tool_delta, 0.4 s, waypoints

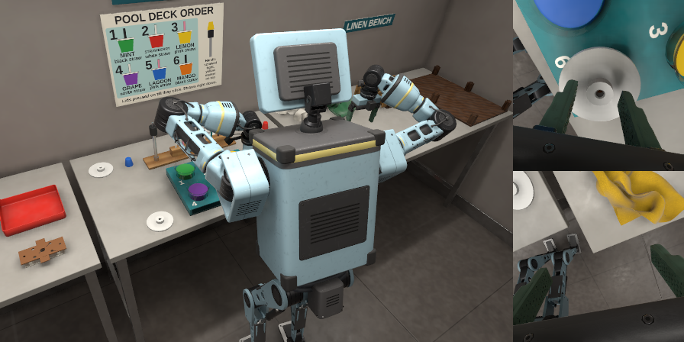R 512 822 1351, 0 100 0, 93 0 38, 110. L 46 973 1189, 1 100 0, 2 0 100, 46. Base. Camera 1086, 5 64 76, 100 -9 0

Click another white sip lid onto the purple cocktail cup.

R500500500 L566451469500500500500 B500500500
